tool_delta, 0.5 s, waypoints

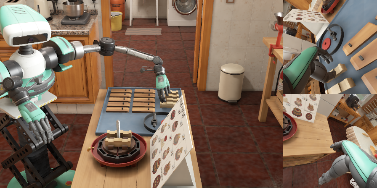R -399 760 1134, 0 100 0, 80 0 -60, 96, tips 15 -12 123, 21 106 124, 4 106 125, -13 107 122, -28 104 102. L 124 960 1788, 25 97 -2, 5 0 100, 30, tips 15 -25 124, 23 -69 125, 7 -70 126, -10 -40 66, -22 -39 59. Base. Camera 1030, 0 46 89, 100 0 0

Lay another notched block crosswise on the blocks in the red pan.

R500500500500500500500t500500500i500500500m500500500r500500500l500500500 L497510509499500500499t500499500i500500500m500500500r500500500l501500499 B500500499
